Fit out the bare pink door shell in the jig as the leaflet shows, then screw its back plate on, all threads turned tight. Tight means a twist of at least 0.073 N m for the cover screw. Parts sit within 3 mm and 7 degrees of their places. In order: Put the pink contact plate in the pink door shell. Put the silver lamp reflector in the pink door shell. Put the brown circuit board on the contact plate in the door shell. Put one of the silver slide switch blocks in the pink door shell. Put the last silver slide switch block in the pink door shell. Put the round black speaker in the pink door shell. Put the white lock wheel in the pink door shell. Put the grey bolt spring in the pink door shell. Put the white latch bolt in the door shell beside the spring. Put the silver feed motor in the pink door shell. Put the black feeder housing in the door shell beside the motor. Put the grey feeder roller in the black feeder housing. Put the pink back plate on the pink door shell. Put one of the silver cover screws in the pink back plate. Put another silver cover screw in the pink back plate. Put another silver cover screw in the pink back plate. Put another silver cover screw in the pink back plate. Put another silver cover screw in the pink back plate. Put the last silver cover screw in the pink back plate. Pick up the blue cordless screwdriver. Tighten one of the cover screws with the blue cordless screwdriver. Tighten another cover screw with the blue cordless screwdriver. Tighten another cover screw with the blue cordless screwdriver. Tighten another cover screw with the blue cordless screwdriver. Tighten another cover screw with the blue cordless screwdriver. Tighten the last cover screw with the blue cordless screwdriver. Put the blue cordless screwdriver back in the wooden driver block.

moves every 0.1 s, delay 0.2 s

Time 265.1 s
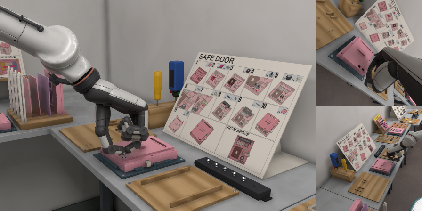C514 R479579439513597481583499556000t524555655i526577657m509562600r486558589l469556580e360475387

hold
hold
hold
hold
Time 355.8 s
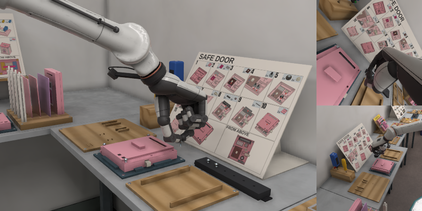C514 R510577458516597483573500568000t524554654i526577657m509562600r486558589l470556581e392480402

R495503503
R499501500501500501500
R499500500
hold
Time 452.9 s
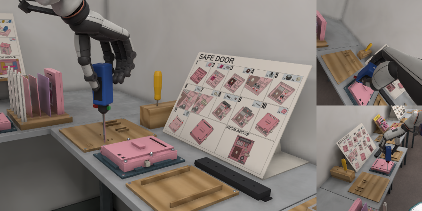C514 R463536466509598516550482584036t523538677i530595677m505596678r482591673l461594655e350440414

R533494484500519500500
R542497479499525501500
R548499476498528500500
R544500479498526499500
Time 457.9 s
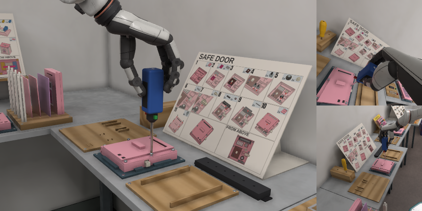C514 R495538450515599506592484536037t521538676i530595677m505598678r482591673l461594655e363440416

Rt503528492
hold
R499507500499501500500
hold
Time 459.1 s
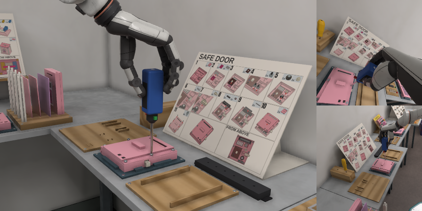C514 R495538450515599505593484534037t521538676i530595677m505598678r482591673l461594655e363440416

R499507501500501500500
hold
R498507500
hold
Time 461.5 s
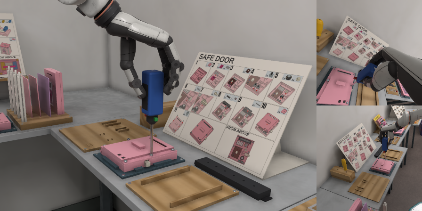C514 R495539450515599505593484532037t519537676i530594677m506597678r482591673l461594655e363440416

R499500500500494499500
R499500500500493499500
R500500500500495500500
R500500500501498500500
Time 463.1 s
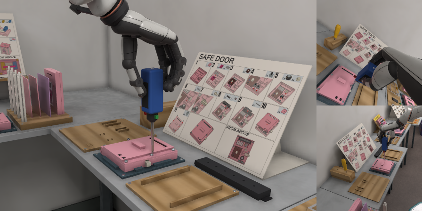C514 R495537450514599509580484557036t525538677i530595677m505596677r482591673l461594655e367441416

R499498500500500500500
R499498500
Rt499529491
hold
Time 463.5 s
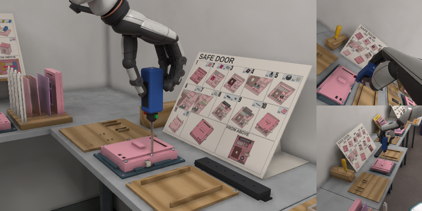C514 R495537450513599509580484557036t525538677i530595677m505596677r482591673l461594655e368441415

hold
R499497500
R498495501
R496492504500501500500
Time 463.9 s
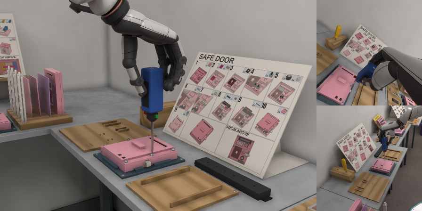C514 R495537450513599509580484557036t524538677i530595677m505596677r482591673l461594655e367441415

R494491508500502500500
R488492517500504500500
R481493525499507500500
R478496528499508501500t499529491
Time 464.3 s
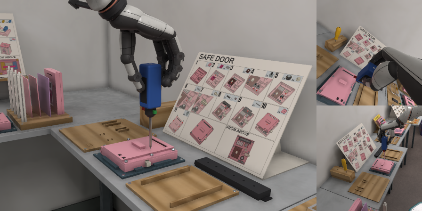C514 R493534454514599509582484554036t524538677i530595677m505596677r482591673l461594655e363441416

R480498527500507501500
R481500527500507501500
R482500525500506500500
R483500524501506500500
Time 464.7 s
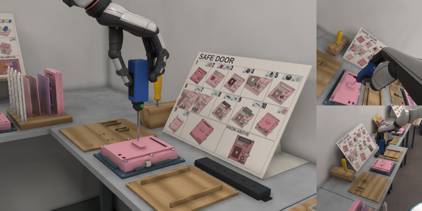C514 R484534466513599506588485544037t522538676i530595677m505596678r482591673l461594655e356440415

R484500521501505501500
R489500515500504501500
R493500509
hold
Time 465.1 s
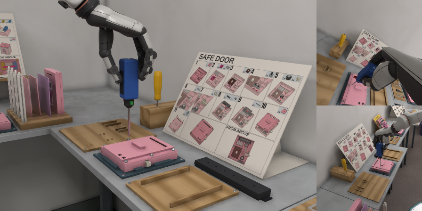C514 R478535475514599505592485537037t522538676i530595677m505596678r482591673l461594655e353440413

R499499501501500500500
hold
hold
hold
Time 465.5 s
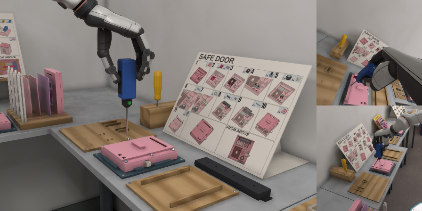C514 R478535475514599506592485536037t522538676i530595677m505596678r482591673l461594655e353440413

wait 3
R500499500
R502501500
R502502501
R501502501
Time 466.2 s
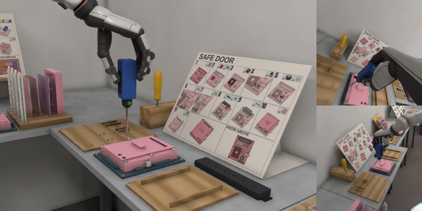C514 R478535475514599506592485537037t522538676i530595677m505596678r482591673l461594655e353440414

R500502500
R499502499t499529491
R499501500
R499500500
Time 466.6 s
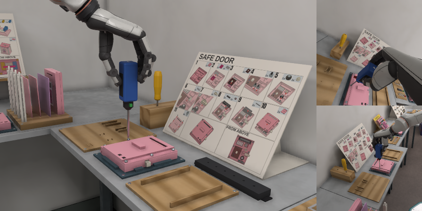C514 R478537476513599506592485537037t522538676i530595677m505597678r482591673l461594655e354440414

R499501500
R499498500
hold
R500499500
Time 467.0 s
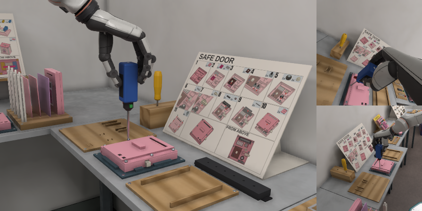C514 R478537476513599506592485536037t521538676i530595677m505597678r482591673l461594655e354440414

hold
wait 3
R499501500500501500500
R499503500
R499504500
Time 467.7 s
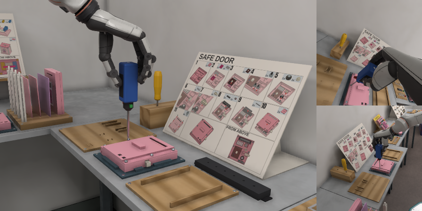C514 R478537476514599506592485536037t521538676i530595677m505597678r482591673l461594655e355440414

R499506500
Rt502528491m501486495
R499506500499501500500
R499507500
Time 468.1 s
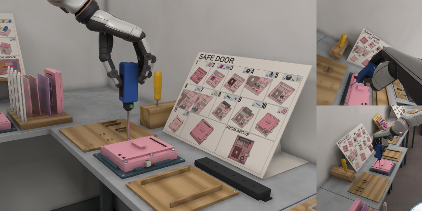C514 R479537476514599506592485536037t520538676i530595677m505598678r482591673l461594655e355440414

hold
hold
Rt504529492
R498506499500501501500
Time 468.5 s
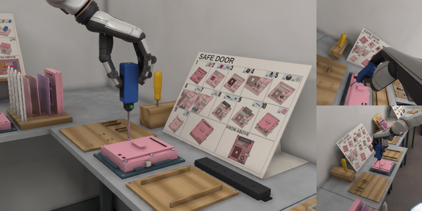C514 R479538476515599506592484535037t520538676i530595677m505597678r482591673l461594655e355440414

hold
R499507500
hold
hold
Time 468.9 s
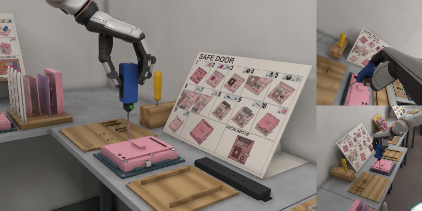C514 R479538476514599506593484534037t521538676i530595677m505597677r482591673l461594655e355440414

hold
R498506500500501500500
hold
R499507499
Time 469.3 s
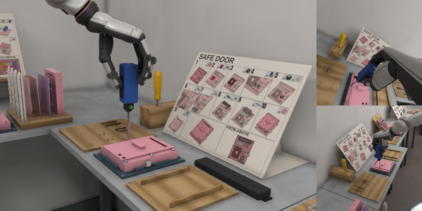C514 R479538476514599506593484534037t521538676i530595677m505597677r482591673l461594655e355440414

hold
hold
R499506500499501501500
hold
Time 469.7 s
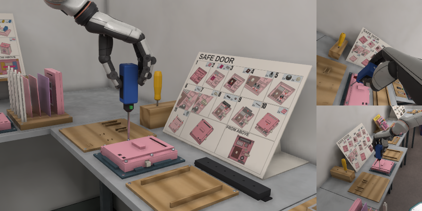C514 R479538476515599506593484533037t521538676i530595677m505597677r482591673l461594655e355440414

R499507500
hold
hold
hold
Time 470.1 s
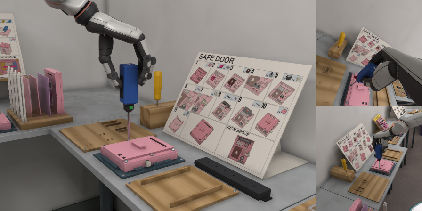C514 R479538476514599505593485533037t521538676i530595677m505597677r482591673l461594655e355440414

hold
hold
R499507499500501501500
hold
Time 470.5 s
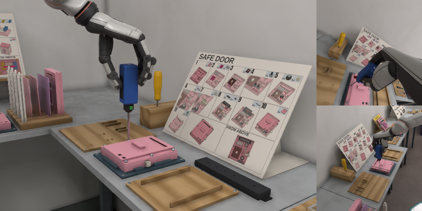C514 R479539476514599505593485533037t521538676i530595677m505597677r482591673l461594655e355440414

hold
hold
R498507499499501500500
hold
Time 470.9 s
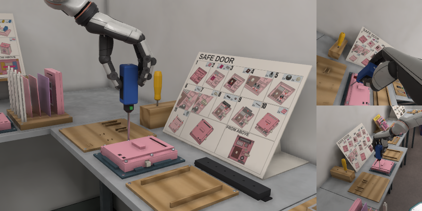C514 R479539476514599506594485532037t521538676i530595677m505597677r482591673l461594655e355440414

R498507500500501501500
hold
hold
R499507499
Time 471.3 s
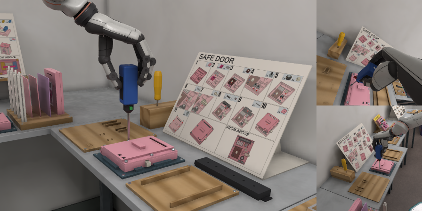C514 R479539476515599505594484531037t521538676i530595677m505597677r482591673l461594655e355440414

hold
hold
R500499500500500500500t507529491
hold
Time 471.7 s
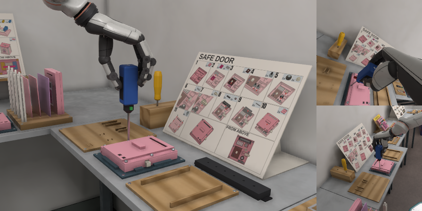C514 R478539476514599505594485531037t518538676i530594677m506597678r482591673l461594655e355440414

Rt514531491i498489497
hold
Rt520531491
hold
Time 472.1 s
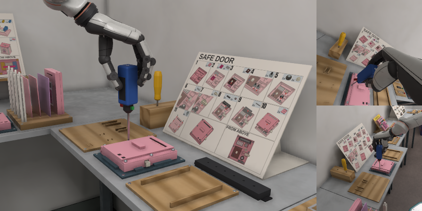C514 R478539476514599505593484533036t511537676i530592677m506597678r482591673l461594655e355440414

hold
R500499500500497500500t509530491i499485496
R500499500500493500500
R500499499501492500500
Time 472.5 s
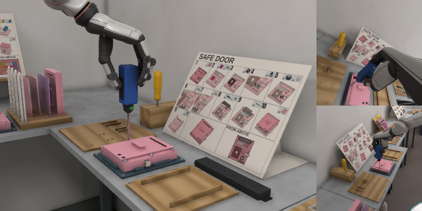C514 R478539476514599505593485533036t521538676i530595677m505596677r482591673l461594655e355440414

R500499499501492499500
R501499499501495499500
Rt502529491m501490496
R500499500
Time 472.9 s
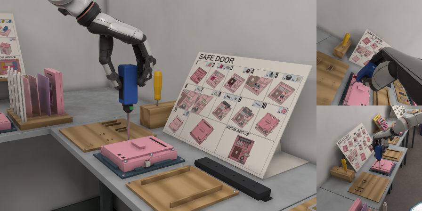C514 R479539476514599507588485545035t526538676i530595678m505594677r482591673l461594655e356440415

hold
hold
R499498500500499500500
R499497500500498500500t500529491
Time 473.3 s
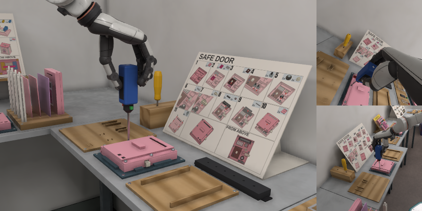C514 R479539476513599508588485545035t526538676i530596678m505594677r482591673l461594655e356440415

R500497500500495499500
R500497500500492499500
R500498499501491500500
R500498499501491500500
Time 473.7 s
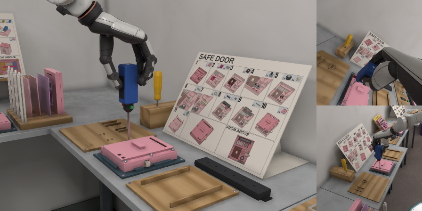C514 R479538476513599508584485552035t525538676i530595678m505594677r482591673l461594655e356440415

R500497500501494500500t499529491
R499496500
R499497500
hold
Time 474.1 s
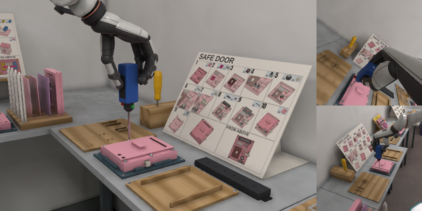C514 R479538476512599510579484559036t524538676i530595678m505595677r482591673l461594655e358440415

hold
R499496500
R499492500
R499487500
R500484500t499529492m502489496
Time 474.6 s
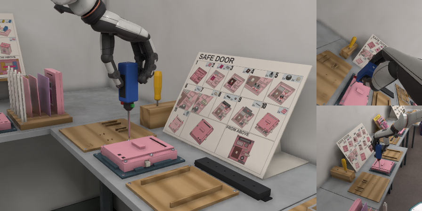C514 R479536476512599510579484559036t524538676i530595678m505595677r482591673l461594655e357440415

R501481503
R503480507
R508481517
R514485528
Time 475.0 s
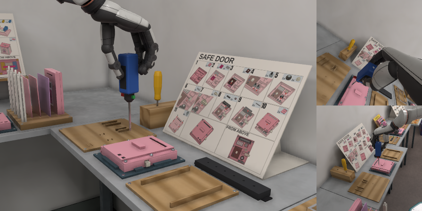C514 R480529477512599510579484559036t522538677i530595678m506595677r482591673l461594655e356440415

R520489541
R524492550500501500500
R526493554
R527493557
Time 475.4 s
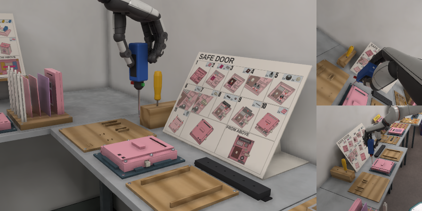C514 R490524497511599509580486558036t522538677i530595678m506596677r482591673l461594655e367441420

R527493557502501498500
R526493556
R526492556
R526493555
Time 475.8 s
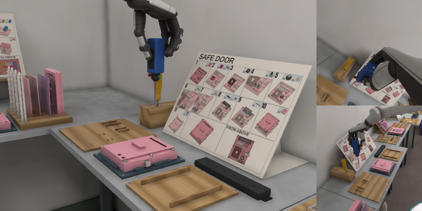C514 R502522521511599509581486557036t522538677i530595678m506596677r482591673l461594655e384447434

R527494555502501498500
R525496549
R520500542
R514506530
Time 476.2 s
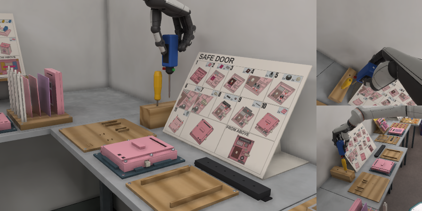C514 R513520542511599509581486556036t522538677i530595678m506596677r482591673l461594655e400460450

R508511517
R504513507
R501510501502501499500
R499506499
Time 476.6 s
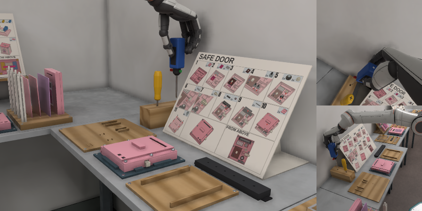C514 R517526552512599510581484556036t522538677i530595678m506596677r482591673l461594655e406468456

hold
hold
hold
hold
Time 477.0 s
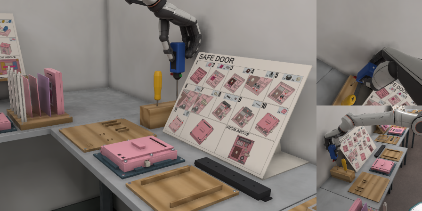C514 R517528552513599511582484555036t522538677i530595678m506596677r482591673l461594655e405468456

hold
R499497498
hold
R500497498
hold
R499497499
hold
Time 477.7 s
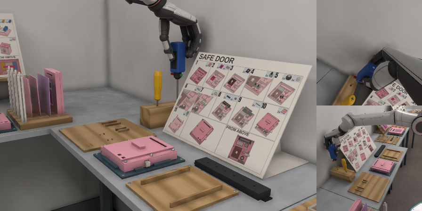C514 R517528551513599511582484555036t522538677i530595678m506596677r482591673l461594655e405468456

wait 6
R498498499
R497500499
R497501499
R498501499
R499502499
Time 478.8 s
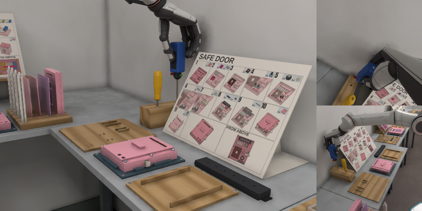C514 R517529551513599511582484555036t522538677i530595678m506596677r482591673l461594655e405467456

R499503499
R499504499
R499503499
R499503499
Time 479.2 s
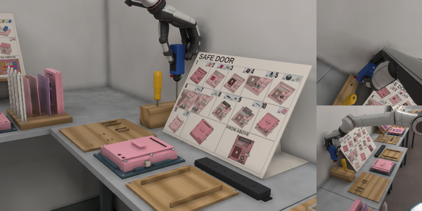C514 R517531551513599511582484555036t522538677i530595678m506596677r482591673l461594655e405467456

R499503499500500500500
R499503499
R499503499
R499503499
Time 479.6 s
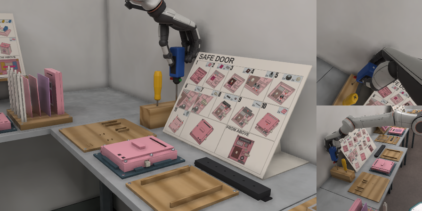C514 R517533551512599510582484555036t522538677i530595678m506596677r482591673l461594655e405468456

R499504499
R499504498t502529491
R499503498
R499502499
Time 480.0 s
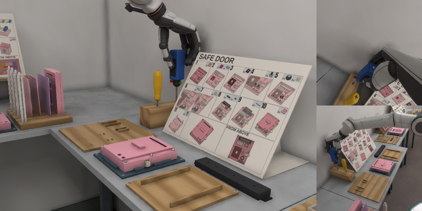C514 R517535551512599510582484555036t522538677i530595678m506596677r482591673l461594655e406468456

R499503499
R499504499
R499504499
R499503499
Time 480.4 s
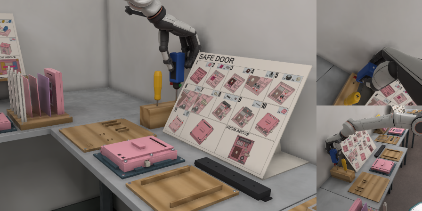C514 R517538551512599510582484555036t522538677i530595678m506596677r482591673l461594655e406468456

R499503499
R499503499
R499504499
R499504499
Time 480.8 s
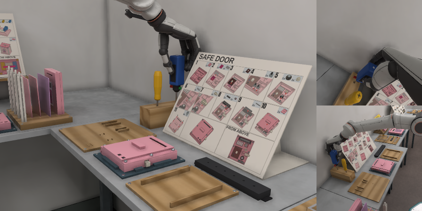C514 R517540552512599510582484556036t522538677i530595678m506596677r482591673l461594655e406469457

R499503498
R499502498
R499503499
R499504499
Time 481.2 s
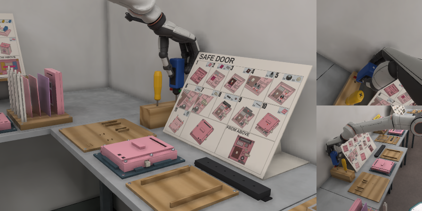C514 R517543551512599510582484556036t522538677i530595678m506596677r482591673l461594655e406469457

R500503499m501489497
R500501499
R499502499
R499504499
